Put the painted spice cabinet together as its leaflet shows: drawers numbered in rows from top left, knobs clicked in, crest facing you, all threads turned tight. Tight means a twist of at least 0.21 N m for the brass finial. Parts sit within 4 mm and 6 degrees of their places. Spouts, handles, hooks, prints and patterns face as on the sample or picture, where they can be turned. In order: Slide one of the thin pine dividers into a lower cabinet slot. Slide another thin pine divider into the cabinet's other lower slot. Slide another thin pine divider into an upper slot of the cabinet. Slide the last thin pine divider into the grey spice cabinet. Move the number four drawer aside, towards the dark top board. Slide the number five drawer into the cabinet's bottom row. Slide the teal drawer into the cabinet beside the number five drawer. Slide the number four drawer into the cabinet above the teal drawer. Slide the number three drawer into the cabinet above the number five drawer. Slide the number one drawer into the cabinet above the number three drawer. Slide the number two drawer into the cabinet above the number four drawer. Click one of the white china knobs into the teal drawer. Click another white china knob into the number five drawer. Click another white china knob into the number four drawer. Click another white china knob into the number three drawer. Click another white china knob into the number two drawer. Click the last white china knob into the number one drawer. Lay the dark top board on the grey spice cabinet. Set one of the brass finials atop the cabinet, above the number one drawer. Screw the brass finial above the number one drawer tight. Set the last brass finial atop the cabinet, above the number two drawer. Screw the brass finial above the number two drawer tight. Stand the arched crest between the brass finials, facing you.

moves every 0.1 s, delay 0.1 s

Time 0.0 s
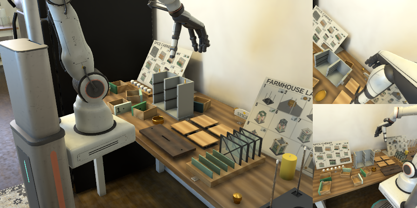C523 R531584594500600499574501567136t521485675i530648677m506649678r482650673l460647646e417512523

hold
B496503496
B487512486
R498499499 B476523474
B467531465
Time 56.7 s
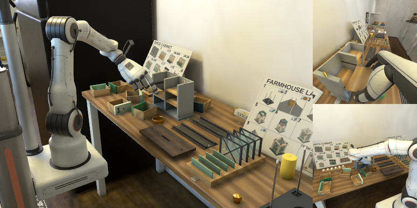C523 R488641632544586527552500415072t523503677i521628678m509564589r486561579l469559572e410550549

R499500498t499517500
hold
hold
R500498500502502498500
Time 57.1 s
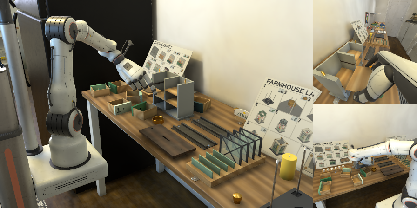C523 R487641632544586527552500415071t523504677i521629678m509564589r486561579l469559572e409550548

R499496501504504497500
R499496501504505497500
R500497500503505497500
R501498501502503498500
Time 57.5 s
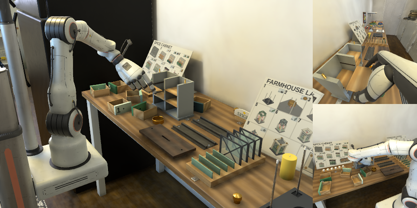C523 R487639632548583528548502412071t522504677i521629678m509564589r486561579l469559572e409550549

R503499501
R504499501
R503499501
R502499501
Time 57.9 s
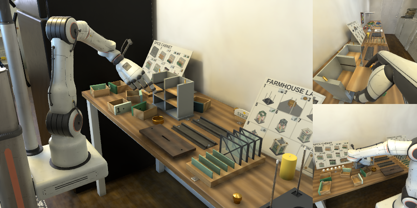C523 R488639633551582528545503411071t522504677i521629678m509564589r486561579l469559572e410551550

R501499501
R501499501
R501499501
R502500501501498499500
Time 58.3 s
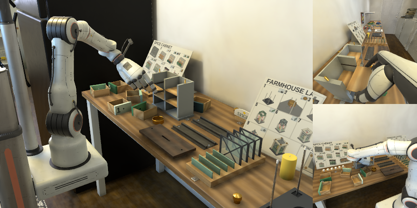C523 R488639634551582528545503411071t521505677i521629678m509564589r486561579l469559572e410551551

R503500500501496499500
R504499499500495500500
R504499499500495500500
R503499499
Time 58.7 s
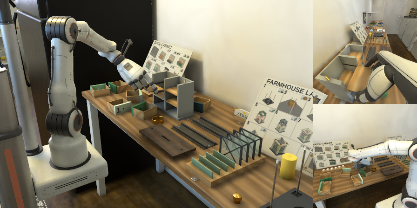C523 R489639634550581530548503413071t520505677i521630678m509564589r486561579l469559572e410550549

hold
hold
R499499498
R495499496
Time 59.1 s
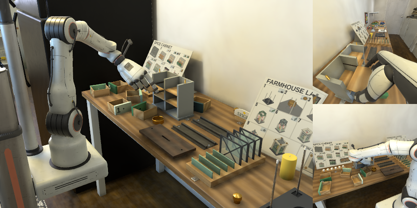C523 R490639634549581531551502414071t521505677i520629678m509564589r486561579l469559572e409550548

R493500494
R493500494
R496499496
hold
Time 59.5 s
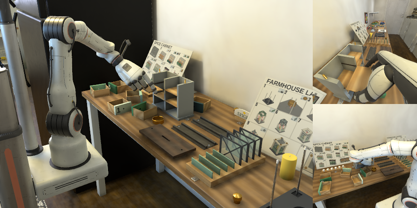C523 R487639632549581532551502414071t521505677i521629678m509564589r486561579l469559572e409550546

hold
hold
R500500500500502500500
R500501501500504499500
R501501502500505499500
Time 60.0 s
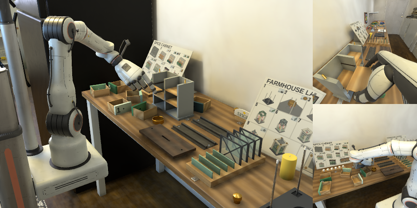C523 R487639632549581532551502414071t521505677i521629678m509564589r486561579l469559572e409550546

R501501502500505499500
R502500502500503499500
R503499502
R504499501
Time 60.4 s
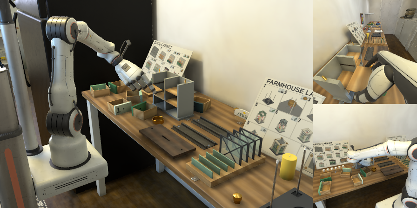C523 R487640633553580528545501411071t521505677i521629678m509564589r486561579l469559572e410551551

R503500500
R502499501
R501499501
R501499501
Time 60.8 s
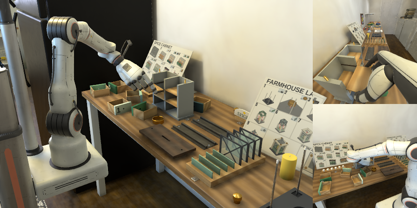C523 R489640634553580528545501411071t521505677i521629678m509564589r486561579l469559572e410551552

R501499501
R502499500500498500500
R502499499500496500500
R503499499500495500500
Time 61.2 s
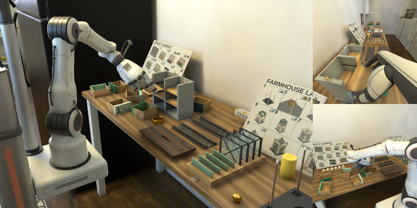C523 R489640634553580528546501411071t521505677i521629678m509564589r486561579l469559572e410551552

R503499498501495500500
hold
R502499499
R502500500500499500500
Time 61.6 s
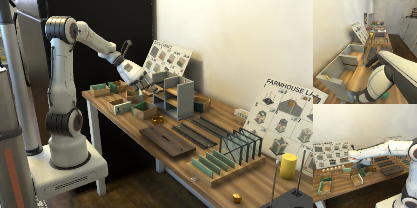C523 R490640634551580531550502414071t522505677i520629678m509564589r486561579l469559572e410550549

hold
hold
R499499498
R496499496
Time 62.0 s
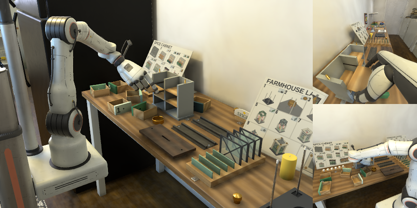C523 R490640634551580531550502414071t522505677i520629678m509564589r486561579l469559572e410550550

R493499494t499516501i502481501
R492499494
R495499496
hold
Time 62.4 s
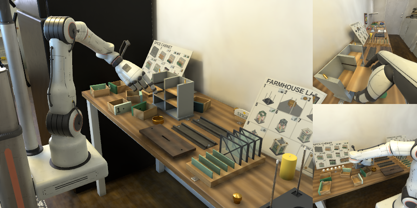C523 R487640632551580532551502414071t521504677i522628679m509564589r486561579l469559572e409550547

hold
R501501499500502499500t501518500i501483500
R501502500501504497500
R500502500501505496500
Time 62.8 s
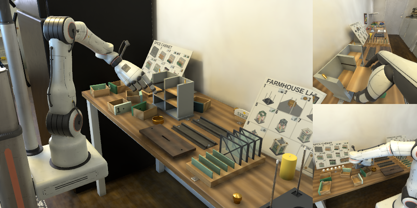C523 R487640632552580531550501413071t520503677i522628679m509564589r486561579l469559572e409550547

R500502500501505496500
R502501501
R504500501501501499500
R504499500
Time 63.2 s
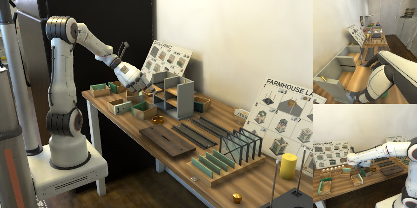C523 R488641633558577529545500411071t520504677i522628678m509564589r486561579l469559572e409551551

R503499501t502518501
R502499501
R502499502
R502499502t505517501i500482501
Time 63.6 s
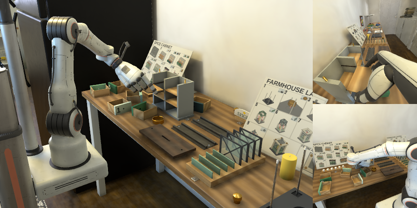C523 R489641633558576529544500410071t519504677i522629678m509564589r486561579l469559572e410551552

R502499502500500500500
R503500500500498500500
R503499499500497500500
R504499498500496500500
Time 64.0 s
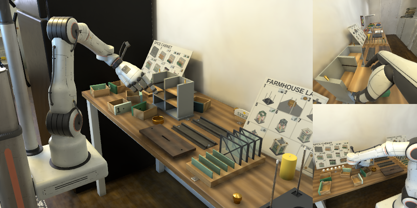C523 R489641634557576529545500411071t520504677i521629678m509564589r486561579l469559572e410551552

R505499498501496500500
hold
R503499500500499500500
R502500500
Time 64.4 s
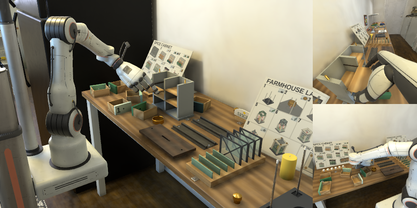C523 R490641634555576533550501414071t520504677i520628678m509564589r486561579l469559572e409550549

hold
hold
R499499498
R496499496
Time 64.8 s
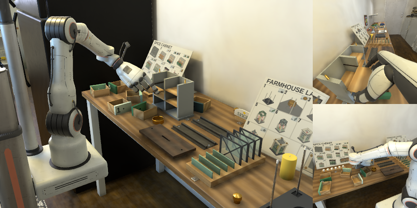C523 R490641634555577533551500414071t521504677i520628678m509564589r486561579l469559572e409550549

R494500494
R493500494
R495499496t500518500
hold
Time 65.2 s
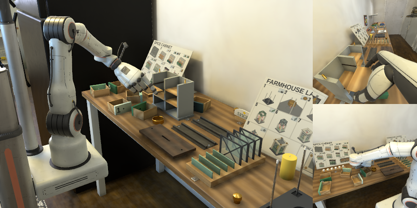C523 R488641632555576533551500414071t523504677i521628679m509564589r486561579l469559572e408550547

hold
hold
R500499499501502500500
R500498500502503499500
R501497501503503499500t499518500
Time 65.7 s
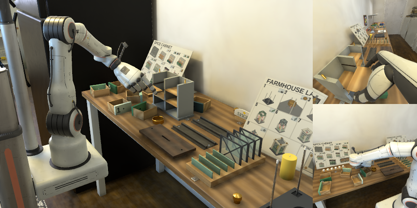C523 R487641632556576533550501413071t523504677i521628679m509564589r486561579l469559572e408550547

R501497501503503500500
R502498501
R503499501
R504499501
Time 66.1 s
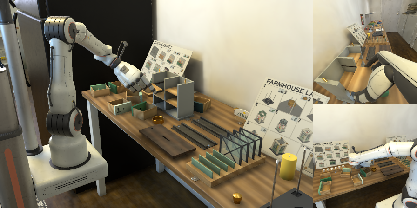C523 R488640633558575533546504411071t522504677i521628679m509564589r486561579l469559572e409550548

R503499501
R502499501500500499500
R501499501
R501499501
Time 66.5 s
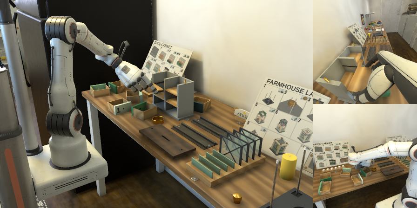C523 R489640634558575533546503411071t521504677i521628679m509564589r486561579l469559572e409550550

R501499501
R502500500500498500500
R503500499500496500500
R504499498500496500500
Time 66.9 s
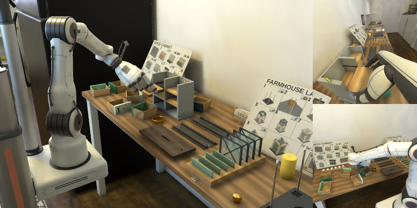C523 R489640634558574534548503412071t519504677i521629679m509564589r486561579l469559572e409550550

R504499498501496500500
hold
Rt504517501
R501499499
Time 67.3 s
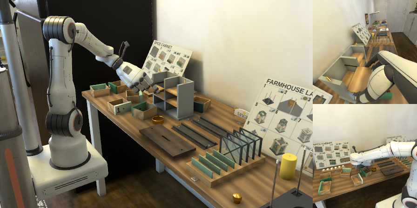C523 R491640634556574537553503415071t519504677i521629679m509564589r486561579l469559572e409550546

hold
hold
R498500498
R495500495
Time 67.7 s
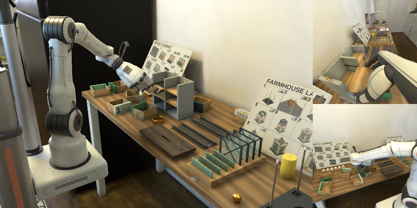C523 R491639634556574537553503415071t519504677i521628679m509564589r486561579l469559572e409550546

R493499494
R492499494
hold
hold
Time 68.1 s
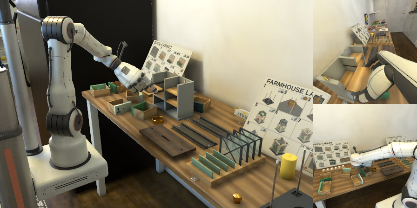C523 R488639632556574537552503415071t522504677i521628679m509564589r486561579l469559572e408550544

hold
R500500500499503499500
R499502501498505498500
R499503503497506497500
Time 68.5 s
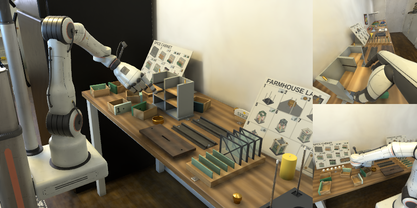C523 R488639632557574536551503414071t522504677i521628679m509564589r486561579l469559572e408550545

R500502503498506497500
hold
hold
Rt500518500
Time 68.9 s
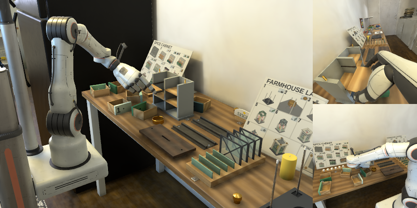C523 R488641633562573529544498410071t522504677i521628679m509564589r486561579l469559572e409551552

R500499498500500500500
R500500499
R501500499501500499500
R502499499
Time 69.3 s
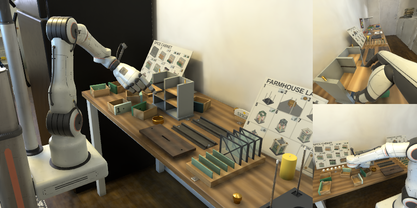C523 R488641633562573529544498410071t522504677i521629679m509564589r486561579l469559572e409551552

hold
R501499499
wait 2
R501499500501500499500
hold
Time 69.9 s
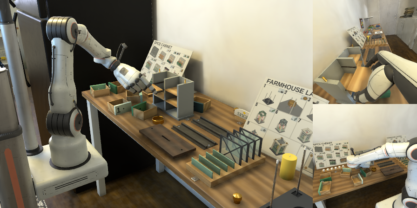C523 R488641633562572530544499410071t522504677i521629679m509564589r486561579l469559572e409551552

R501499500t499517500i502482500
R502499500
R502499500
R502499500
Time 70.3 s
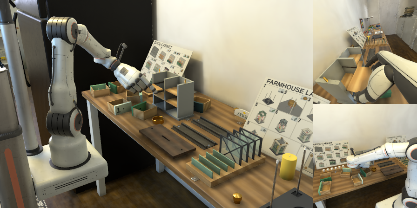C523 R489641634563571530544499410072t521503677i522628678m509564589r486561579l469559572e409551553

R502499501
R501499501t501519501
hold
hold
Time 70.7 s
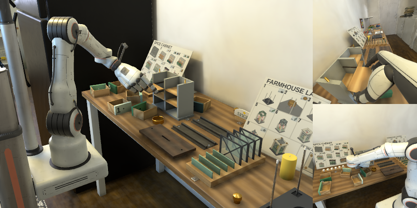C523 R490640634563572530544499410071t520503677i522628678m509564589r486561579l469559572e410551553

R501500500501501501500
R501500500502501502500
hold
R500498499501499501500t502518501i500482501
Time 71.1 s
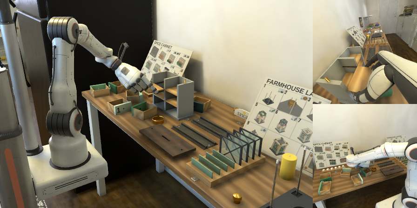C523 R490641634562572530543501410071t521504677i522628678m509564589r486561579l469559572e410551554

R500499499
hold
hold
hold
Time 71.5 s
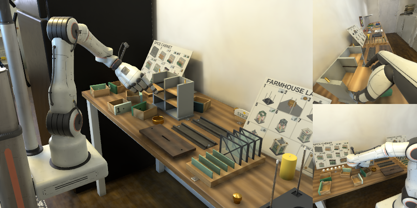C523 R490641635561572531544502410071t522504677i521629678m509564589r486561579l469559572e410551553

hold
R500499499499500499500
R501499499
R502499499500499500500
R502499499500498500500
R502499498500498500500
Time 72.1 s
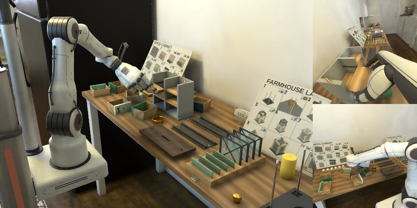C523 R490641635562572531544501410071t522504677i521629678m509564589r486561579l469559572e410551553

R502499499500498500500
R502499499500497500500
R503499498500497500500
hold
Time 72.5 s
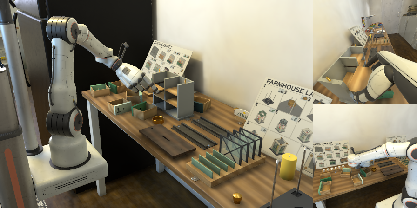C523 R491640635561572533547500412071t522504677i521629678m509564589r486561579l469559572e409551552

R502500499500499500500
hold
R500499499
hold
